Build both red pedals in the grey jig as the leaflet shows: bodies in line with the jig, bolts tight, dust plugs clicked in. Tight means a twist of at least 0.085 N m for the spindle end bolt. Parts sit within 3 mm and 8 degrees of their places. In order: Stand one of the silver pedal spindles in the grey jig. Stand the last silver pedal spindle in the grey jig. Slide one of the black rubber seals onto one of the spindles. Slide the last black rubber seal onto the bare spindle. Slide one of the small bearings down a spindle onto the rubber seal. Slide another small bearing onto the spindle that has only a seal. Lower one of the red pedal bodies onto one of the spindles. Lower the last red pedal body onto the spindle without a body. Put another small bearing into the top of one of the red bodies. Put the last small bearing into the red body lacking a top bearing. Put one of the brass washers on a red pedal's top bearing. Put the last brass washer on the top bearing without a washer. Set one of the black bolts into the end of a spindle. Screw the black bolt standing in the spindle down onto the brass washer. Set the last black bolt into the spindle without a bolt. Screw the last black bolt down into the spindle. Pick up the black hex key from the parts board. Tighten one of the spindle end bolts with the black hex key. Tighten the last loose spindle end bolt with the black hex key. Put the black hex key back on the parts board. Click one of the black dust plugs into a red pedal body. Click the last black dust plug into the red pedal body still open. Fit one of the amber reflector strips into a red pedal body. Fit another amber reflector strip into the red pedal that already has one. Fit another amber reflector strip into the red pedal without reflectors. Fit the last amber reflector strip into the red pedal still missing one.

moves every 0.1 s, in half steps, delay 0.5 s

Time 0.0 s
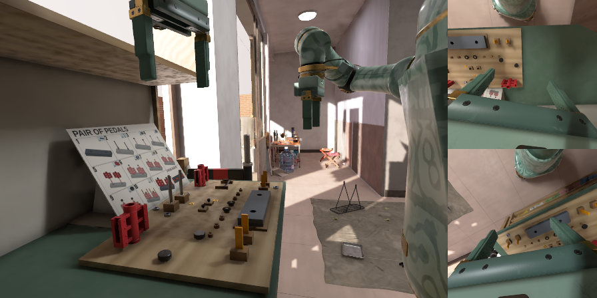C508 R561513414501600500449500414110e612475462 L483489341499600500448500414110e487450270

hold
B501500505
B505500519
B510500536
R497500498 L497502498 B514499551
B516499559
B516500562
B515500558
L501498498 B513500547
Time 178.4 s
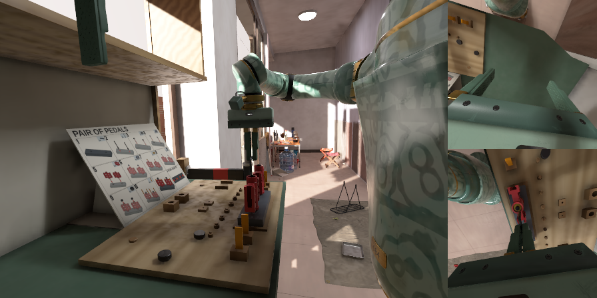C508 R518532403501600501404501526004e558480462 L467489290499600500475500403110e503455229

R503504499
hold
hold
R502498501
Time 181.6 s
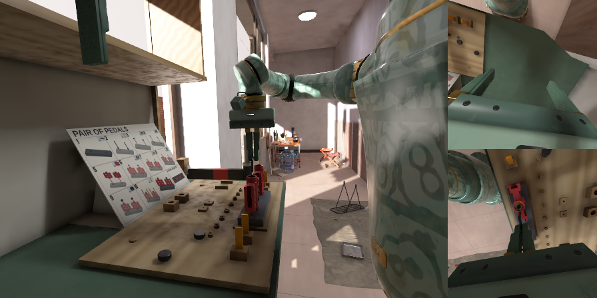C508 R519532404502600500404501527004e559480462 L467489290499600500475500403110e503455229

R500502486502520501500
R501504487500518500500
R503508492498512499500
R502510497
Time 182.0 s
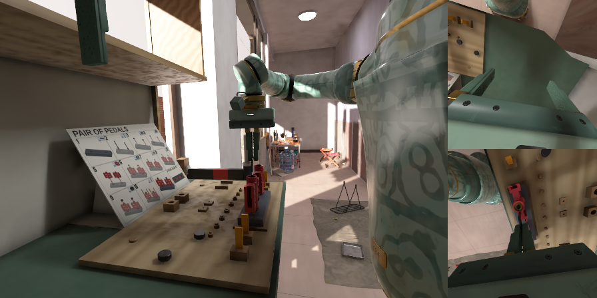C508 R519532403502600501404502529004e558480462 L467489290499600500475500403110e503455229

R500506500500500500500
R502504501
hold
hold
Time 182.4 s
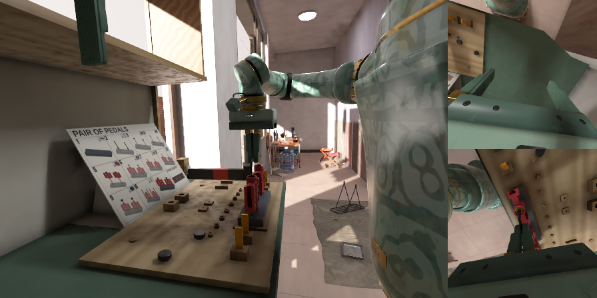C508 R519533401502600501409501541004e556479461 L467489290499600500476500403110e503455229

R502498501
R502492501
R505490510
R510494518
R509496515
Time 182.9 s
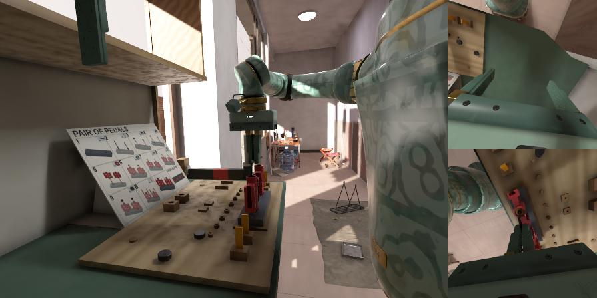C508 R519533401501600501409501542004e556480461 L467489290499600500475500403110e503455229

R504498505
hold
hold
R498500499500496500500
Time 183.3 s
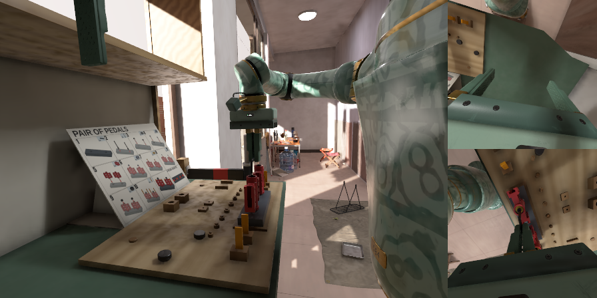C508 R520532402502600501409501542004e557479462 L467489290499600500475500403110e503455229

R497500498500490500500
R495500497500482500500
R492500495500476500500
R490500494500472500500
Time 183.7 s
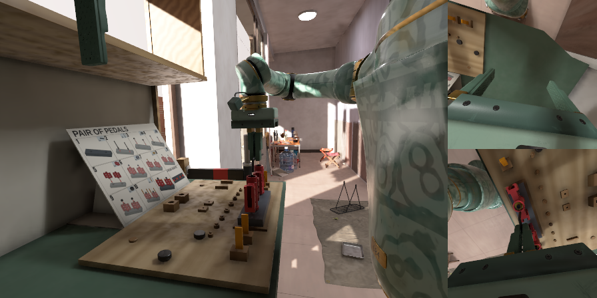C508 R521532403502600501409501541004e559479463 L467489290499600500476500403110e503455229

R491502492500472500500
R493502493499478502500
R495502497499484502500
R498504499500490500500
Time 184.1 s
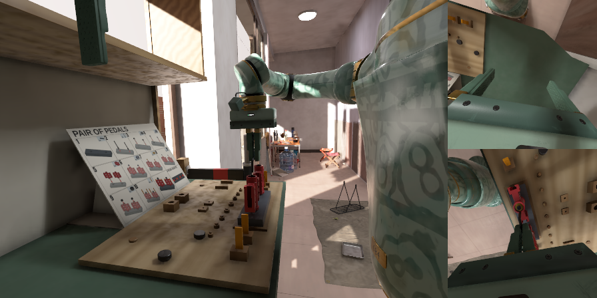C508 R520532403502600501405502532004e558480462 L467489290499600500475500403110e503455229

R501508498
R501508498
hold
hold
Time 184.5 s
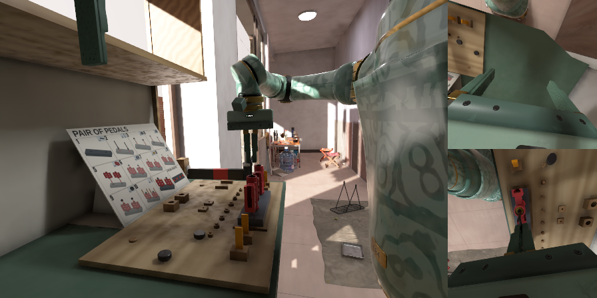C508 R517533401501600501401501514004e555481461 L467489290499600500475500403110e503455229

R502498501
R503492502
R504492509
R504494519
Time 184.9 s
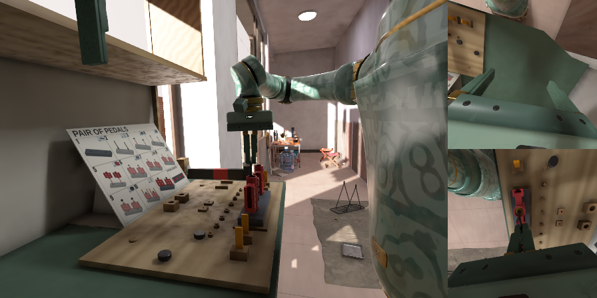C508 R517533401501600501401501511004e555482461 L467489290499600500475500403110e503455229

R504496517
hold
hold
hold
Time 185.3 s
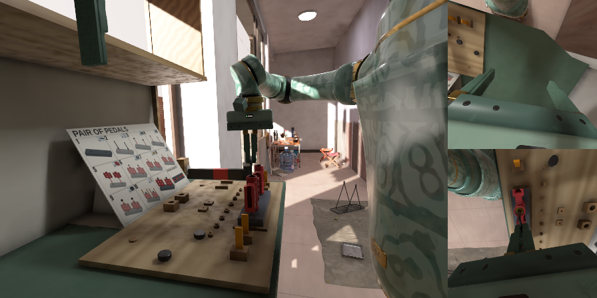C508 R517533402502600501401502511004e555482461 L467489290499600500475500403110e503455229

R501500494500508500500
R502500489500516500500
R503502488500520500500
R504502486500520500500e492486495
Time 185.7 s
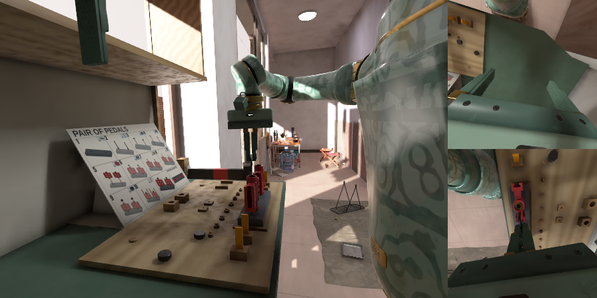C508 R518532404502600501401502511004e558482462 L467489290499600500475500403110e503455229

R504506490499514502500e494492494
R502510497
R502506501500500500500
R502504501
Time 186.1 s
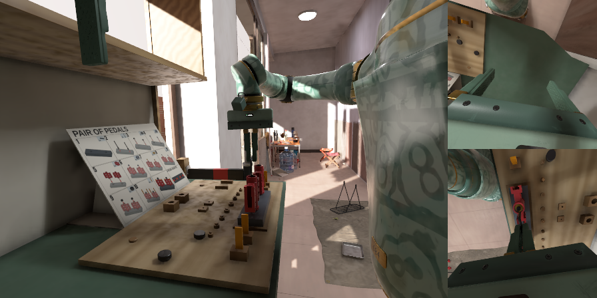C508 R518532403502600501402502519004e557481462 L467489290499600500476500403110e503455229

hold
hold
R502498501
R501492503
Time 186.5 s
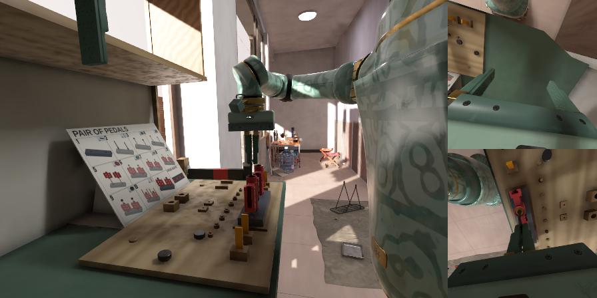C508 R518534401501600500404501527004e556480461 L467489290499600500475500403110e503455229

R503490511
R508492517
R508496514
hold
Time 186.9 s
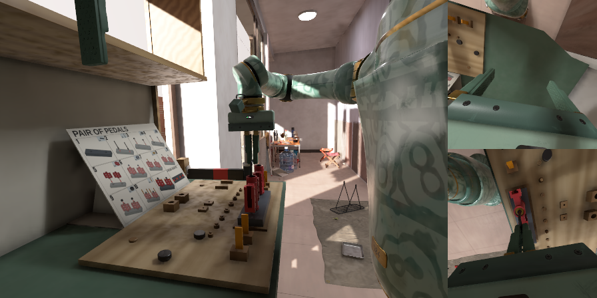C508 R518533401501600501404501527004e556480461 L467489290499600500475500403110e503455229

hold
hold
R498500496
R498500492
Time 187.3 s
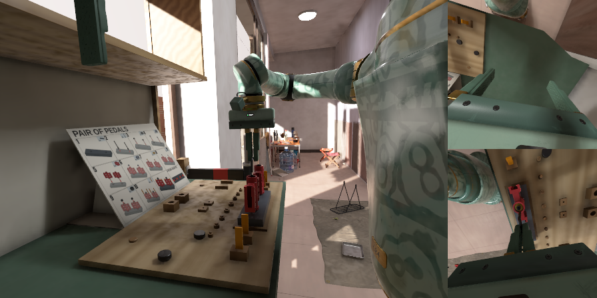C508 R519532404502600501404501527004e558480462 L467489290499600500475500403110e503455229

R496502488
R495504485
R499508490
R500510496
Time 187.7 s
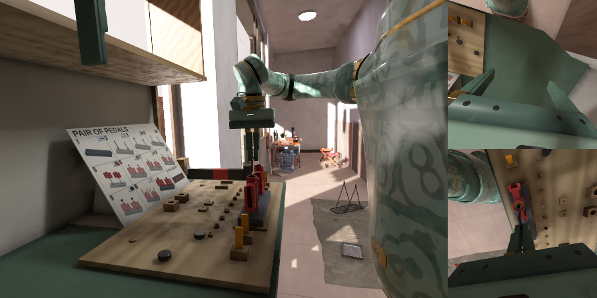C508 R519532404502600501404501527004e559480462 L467489290499600500476500403110e503455229

R500506500
hold
hold
hold
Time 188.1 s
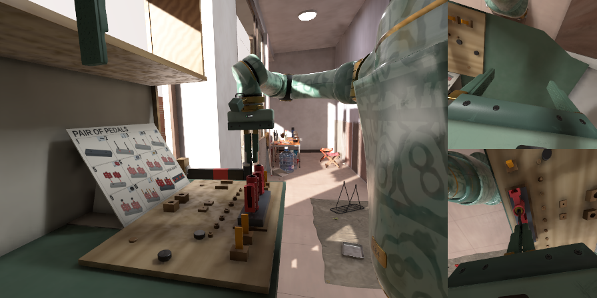C508 R518533401502600501404501527004e556480461 L467489290499600500476500403110e503455229

R502498501
R503492502
R505492510
R508494517
R508496514
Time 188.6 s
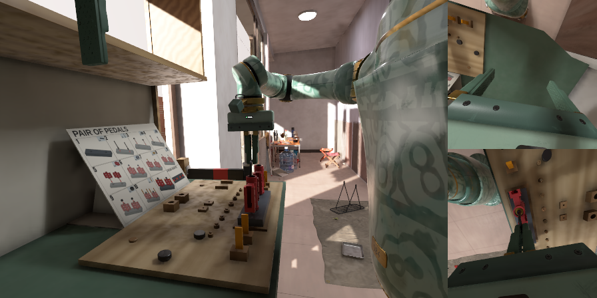C508 R518534401501600501404501527004e556480461 L467489290499600500475500403110e503455229

hold
hold
hold
R499500497
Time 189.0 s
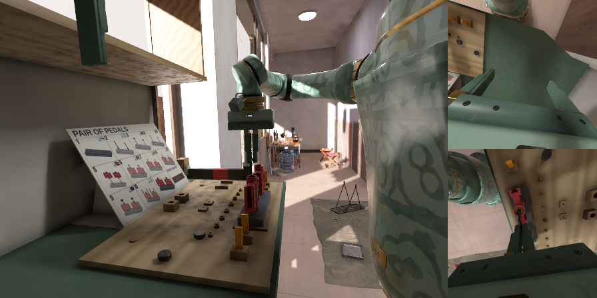C508 R518533402502600501404501527004e557480462 L467489290499600500475500403110e503455229

R498500492
R499502487
R498502485
R499506490
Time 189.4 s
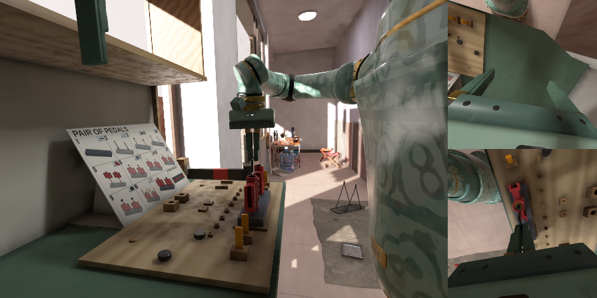C508 R519532404502600501404501527004e559480462 L467489290499600500476500403110e503455229

R499510497
R500508500
hold
hold
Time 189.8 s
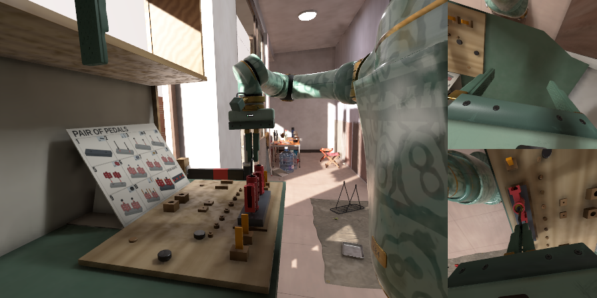C508 R519533402502600501404501527004e557480462 L467489290499600500476500403110e503455229

R509500496500542500500
R517498492500582500500
R517498487500596500500
R515500483500596500500
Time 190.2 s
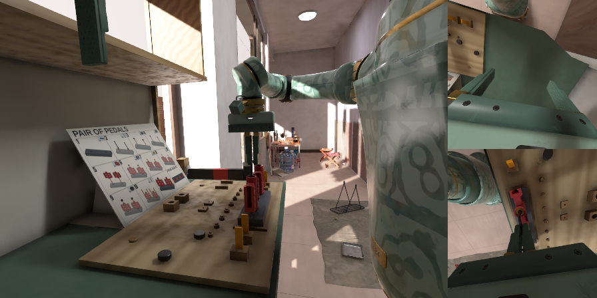C508 R518534401502600501404501527004e556481461 L467489290499600500475500403110e503455229

R512500481500598500500
R510500480500598500500e489470491
R506500480500596500500e485466486
R502500478500596500500
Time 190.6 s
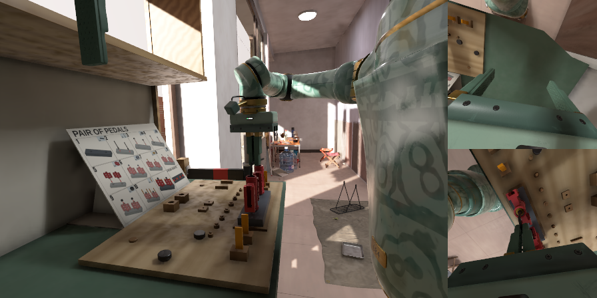C508 R520534400502600501416501554004e556479461 L467489290499600500475500403110e503455229

R498500477498598499500
R494500480498596499500
R490500482500596500500
R487500483500598500500
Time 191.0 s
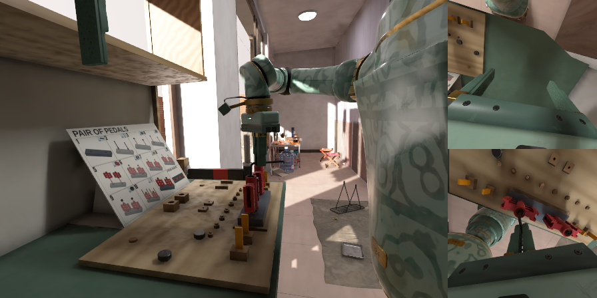C508 R523534397502600501474499597004e554473460 L467489290499600500475500403110e503455229

R483500485500598500500
R482500491500596500500
R480500494500596500500
R479500496500598500500e492464479
